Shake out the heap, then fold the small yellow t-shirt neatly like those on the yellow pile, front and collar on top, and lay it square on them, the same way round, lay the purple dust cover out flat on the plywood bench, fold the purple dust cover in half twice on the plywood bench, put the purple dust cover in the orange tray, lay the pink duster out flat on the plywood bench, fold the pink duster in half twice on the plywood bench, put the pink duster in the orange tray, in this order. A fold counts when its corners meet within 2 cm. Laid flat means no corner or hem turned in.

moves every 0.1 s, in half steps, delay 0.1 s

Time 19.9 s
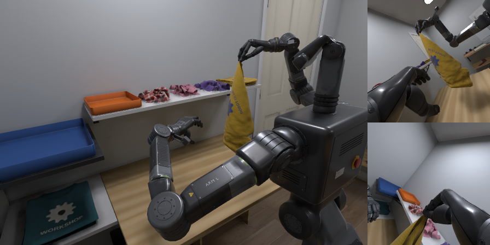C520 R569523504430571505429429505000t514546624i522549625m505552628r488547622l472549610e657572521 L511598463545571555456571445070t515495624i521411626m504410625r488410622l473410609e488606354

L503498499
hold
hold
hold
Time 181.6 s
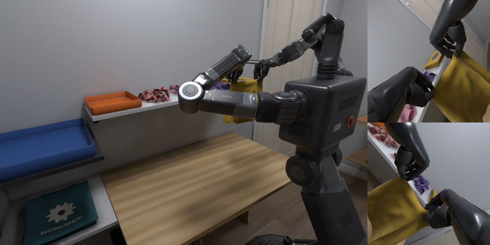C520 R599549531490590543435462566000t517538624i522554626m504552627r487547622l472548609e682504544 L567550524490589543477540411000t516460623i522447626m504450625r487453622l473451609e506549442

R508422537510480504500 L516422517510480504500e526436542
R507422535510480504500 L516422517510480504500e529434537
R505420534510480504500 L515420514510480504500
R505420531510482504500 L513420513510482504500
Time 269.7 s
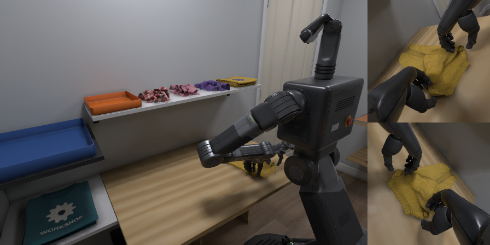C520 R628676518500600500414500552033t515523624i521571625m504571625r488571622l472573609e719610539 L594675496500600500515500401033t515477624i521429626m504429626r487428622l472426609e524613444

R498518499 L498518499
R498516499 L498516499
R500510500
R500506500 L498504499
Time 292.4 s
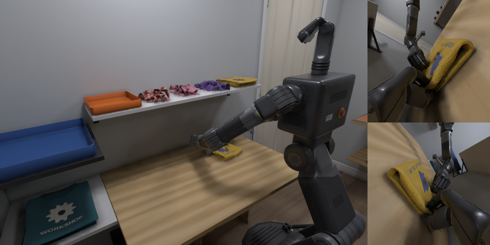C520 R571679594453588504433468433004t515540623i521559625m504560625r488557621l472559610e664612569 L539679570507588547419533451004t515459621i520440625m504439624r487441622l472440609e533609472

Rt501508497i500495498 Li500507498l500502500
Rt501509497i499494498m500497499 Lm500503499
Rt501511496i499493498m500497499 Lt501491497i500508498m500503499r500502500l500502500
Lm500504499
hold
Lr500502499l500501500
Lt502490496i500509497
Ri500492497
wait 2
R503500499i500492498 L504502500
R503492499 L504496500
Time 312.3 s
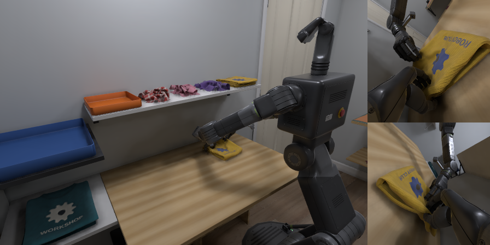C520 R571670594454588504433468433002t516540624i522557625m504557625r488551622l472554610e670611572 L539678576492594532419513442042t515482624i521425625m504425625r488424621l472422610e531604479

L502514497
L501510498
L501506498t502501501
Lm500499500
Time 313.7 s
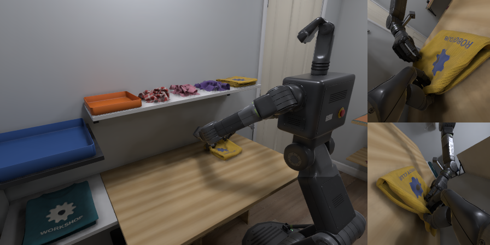C520 R571670594454588504433468433002t516540624i522557625m504557625r488551622l472554610e670611572 L540679577493594533419514442018t516464621i521432624m504430624r488431621l472429610e532605480

L504506500i500506499m500503500l501503499
L505506499t500495499i500506500m500503500r500503500l500503499
L505508499i500506500m500503500r500503500l500503500
L506508501t501495499
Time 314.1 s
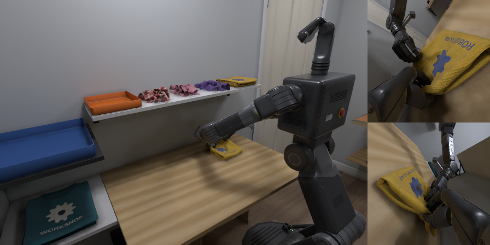C520 R571670594454588504433468433002t516540624i522557625m504557625r488551622l472554610e670611572 L541679578493594533420514442012t516461621i521436624m504434624r488435621l473433609e533605481

L506508501t501494499i500505499m500503500r500503500l500503500
Li500505499m500503500
L505506499t501493498r500502500l500502500
L505506499i500505499m500503499r500502500l500502500
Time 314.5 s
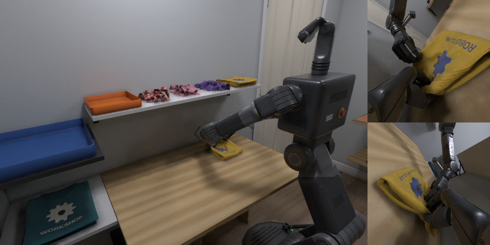C520 R571670594454588504433468433002t516540624i522557625m504557625r488551622l472554610e670611572 L542679578493594533420514442008t516461622i521439624m504437624r488438621l472436609e533605481

Lt501492497i500505499l500502500
Lr500502500
Li500505499m500502500l500501500
hold
Ll500501500
Li500505499m500503500
hold
Lt501491497r499501500
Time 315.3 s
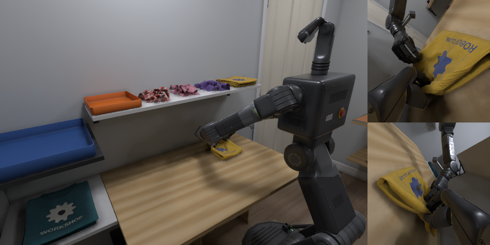C520 R571669594454588504433468433002t516540624i522557625m504557625r488551622l472554610e670611572 L542679578492594533420514442006t516461622i521441624m504439625r488441621l472440609e533605481

Li500506499l500501500
Lt501490497
Lm500503499r500501500
Lt501489497i500506498l500501500
Lr500502500
Li500507498m500503499l500501500
L502504497t501489496
L504496498l500501500
L502484497
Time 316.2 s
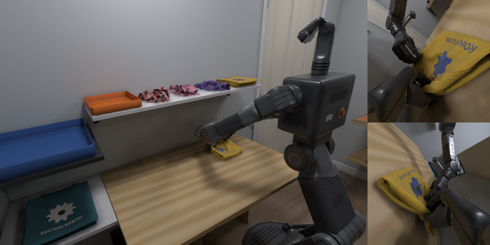C520 R571670594454588504433468433002t516540624i522557625m504557625r488551622l472554610e670611572 L542678578492594533420514442005t516461623i521441625m504440624r487444621l472442609e533605481

L498472496t501489496m500503499
L494460494t500491497i499506498
L493456493t500497499i499504499m500501500r500501500
L494466494t500498500i500503499l500501500
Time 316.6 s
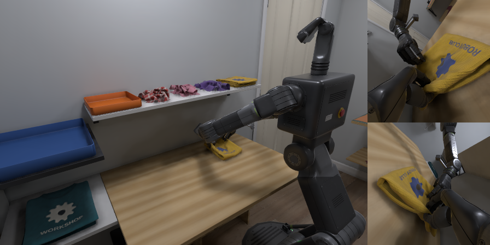C520 R571670594454588504433468433002t516540624i522557625m504557625r488551622l472554610e670611572 L542673578492594532419513442004t516460623i521441625m504441624r487444621l472442609e530602479

L499482497
L503494499
Lt500496499i500504499
hold
Lr500501500
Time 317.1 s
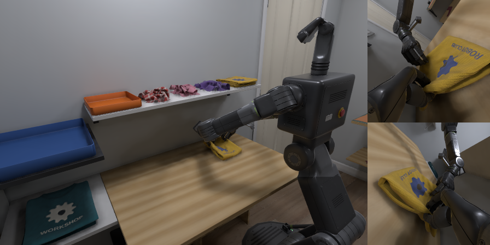C520 R571670594454588504433468433002t516540624i522557625m504557625r488551622l472554610e670611572 L541670577492594532419513442005t516461623i521441625m504441625r487445622l472443609e529600478

Ll500501500
R504496498 L501496498
R506482494503500502500 L504482493504500500500
R510466487509500505500 L508464486511500502500
R516448477514500508500 L516446474516500500500
R523436467515500509500e571490522 L520434468521500501500e472476438
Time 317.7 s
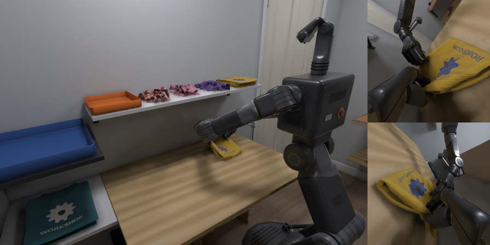C520 R572665593452587508433469432002t516540624i522557625m504557625r488551622l472554610e674611573 L541666576492593537419515443005t516461623i521441625m504441625r487446622l472444609e527599475

R526430462516500512500e571484522 L523430462522502502500t500495499m500502500e474472435
R527432460516498512500 L527432460522502502500t500496499
R529438457515498509500t500507498i499494499 L529438457522502502500t500494498i499505499
R529440452515500509500t500506498i499495499 L529442452521502501500t500495498r500501500
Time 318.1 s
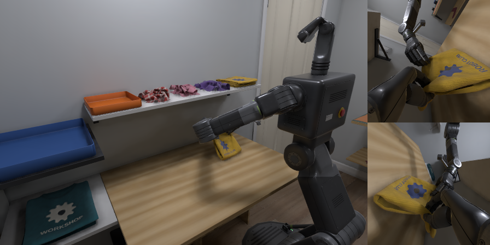C520 R577652585445582518436473428002t516540624i521557625m504557625r488551622l472554610e689609577 L546652568491586550419523446005t516461624i521441625m504441625r487446621l472444609e522594461

R532444447514500511500 L531444449520502503500t500494498m501502499l500501500
R535444446514500511500l501499500 L534444448518504502500t500492497i500507498m501503499
R534444448514498508500 L533442450518504502500t500493498i500506498
R532440452512498507500 L532442452516502500500t500494498i500505498m500502499
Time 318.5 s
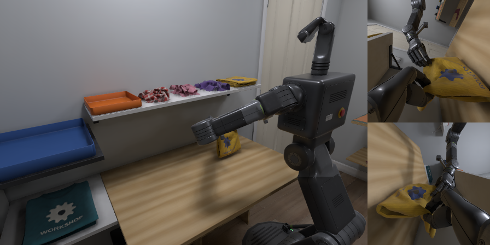C520 R583640575440576526437476426002t515540624i521557626m504557625r488551622l472553610e701605580 L552640558491578562417529451004t516461623i521442625m504442625r487446622l472445609e520589447

R532440456510500506500 L532440456515502502500t500493498i500506498
R534438460510500506500 L534436460512502503500t500494498i500505498e494456459
R535436463509500505500 L535434463511502502500t500495499i500505499e495452466
R534436467509500505500 L534436467511502502500
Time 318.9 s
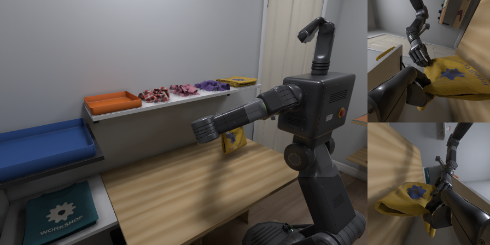C520 R589628567437570532439480424002t515540624i521557626m504557625r488551622l473553610e709601580 L558628550490571570416532455004t516461623i521442625m504442625r487447622l472445609e519582437

R527446474507500504500 L530446474508502502500
R519462484505500503500 L522460483506502501500t500494498r500501500
R510478492 L512478491m500502500l500501500
hold
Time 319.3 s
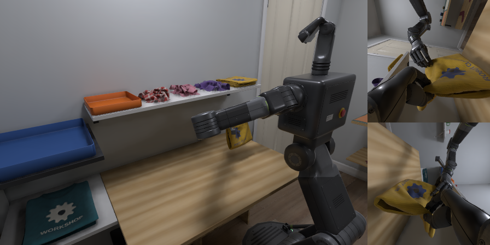C520 R594618562435567535439481423002t515540624i521557626m504557625r488551622l473553610e713599580 L563618545490567574416533458004t516461624i522442626m504442625r487447622l472445609e519575431

hold
hold
Li499506498m500502499r500501500
R503498499
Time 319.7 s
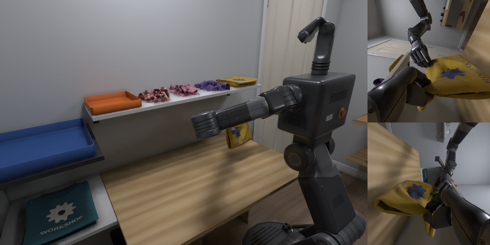C520 R594618562435567535439481423002t515540624i521557626m504557625r488551622l473553610e713599580 L563617545490567574416534458004t516461624i522442626m504442625r487447622l472446609e519575431

hold
hold
hold
R508482495 L508482495
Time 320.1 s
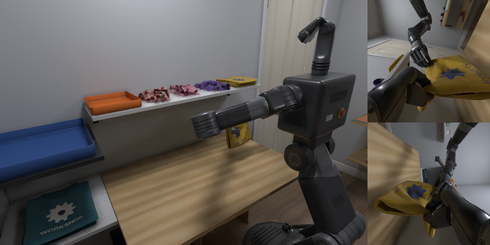C520 R594618562435567535439481423002t515540624i521557626m504557625r488551622l473553610e714599580 L563617545490567574416534458004t516461624i521442626m504443625r487448622l472446609e519575431

R514464488501498503500 L513462489
R520442482500498504500 L520440482502500501500
R523430481500498504500 L524430480
R524422484 L525422482503500499500
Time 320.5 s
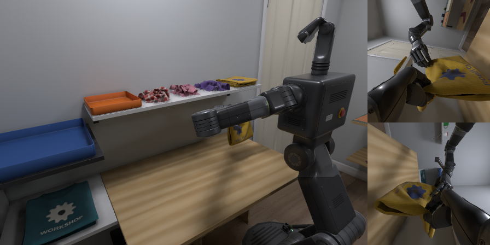C520 R596609559433566535440480422002t515540624i521557626m504557625r488551622l473553610e715597581 L566609542490566574415534458004t516461624i521442626m504443625r487448622l472446609e519572428

R522422490500498504500 L522420490
R519422495 L519420495
R517422499 L517420499503502499500
R516418500501500503500 L518420502
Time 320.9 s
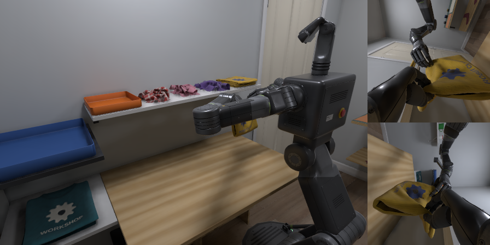C520 R601593557431565534441479422002t515540624i521557626m504557625r488551622l473553610e717590584 L570593540490566575416534459004t515461624i521442626m504443625r487448622l472446609e519568426

R517418503 L518418504503502499500
R520420505 L517418506
R519420507501498503500 L519420507503500499500
R519420511e505448508 L520420510
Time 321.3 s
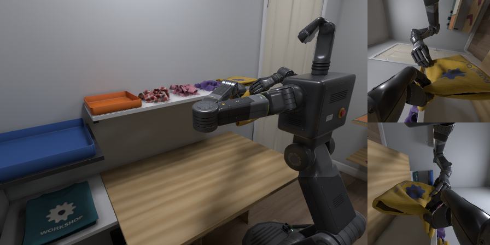C520 R604577558431564534442478422002t515540624i521557626m504557625r488551622l473553610e717581587 L573577541491565576415535460004t516461624i521442626m504443625r487448622l472446609e518566430

R519420514502500501500e506450509 L522420514502502501500e488484551
R523422516503502499500 L522422518
R525422517 L525422520503500502500
R527424521502502501500 L526422523503500502500
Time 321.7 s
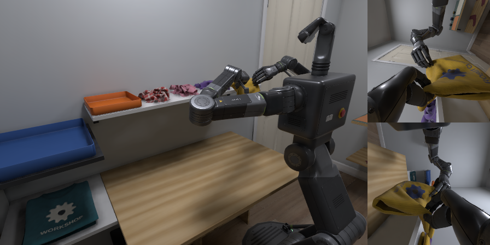C520 R608561561430563535442479421002t515540624i521557626m504557625r488551622l473553610e718571588 L577561544492564576415535461004t516461624i521442626m504443625r487448622l472446609e515563440

R526426523502502501500 L526424523
R528424524502502501500 L528424524501500503500
R528424524503502499500 L527426526
R527426526503502499500 L527426528503500502500
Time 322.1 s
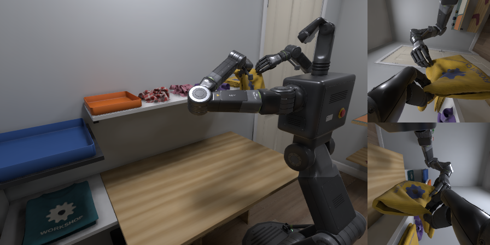C520 R613546566431562536441480422002t515540624i521557626m504557625r488551622l473553610e719564588 L583545549490563577414534461004t516461624i521442626m504443625r487448622l472446609e514558455

R526428527503502499500 L526426530e513454564
R526428530503502499500 L525426532e518448563
R526424534503504499500 L525424536501502503500e523446563
R523424542503504499500 L523424542
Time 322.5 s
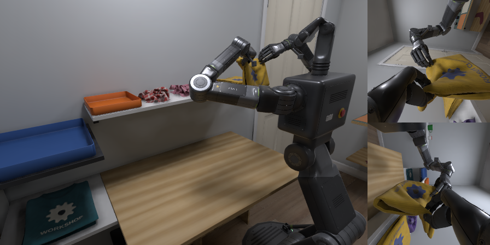C520 R619531572431562539440482422002t515540624i521557626m504557625r488551622l473553610e718558589 L588530556490562578414534462004t516461624i521442626m504443625r487448622l472446609e517548469

R520428547 L520428547t500493498
R515434549503502499500 L515434552503500502500t500491497i500507498m500503499
R509442550503504499500 L510442553t501489497i500508498
R502454550 L501454552502500501500t501488496i499509497
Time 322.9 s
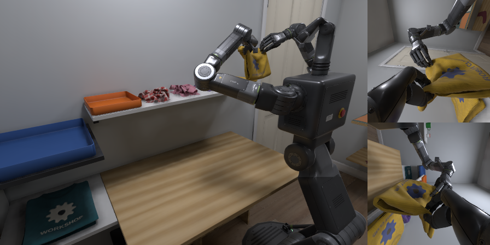C520 R623517582433562541438483423002t515540624i521557626m504557625r488551622l473553610e714551589 L592517566490562578413533463003t516461624i521442626m504443625r487448622l472446609e523539482

R495464553501504498500e481472500 L493464554t501486495i499510496m500504498
R484474561 L483474562500502500500t501484494i499512496m500505498r500501500l501501500
R478478566 L477480568
R477488556498502499500t500507498i500495498 L476488558498502499500
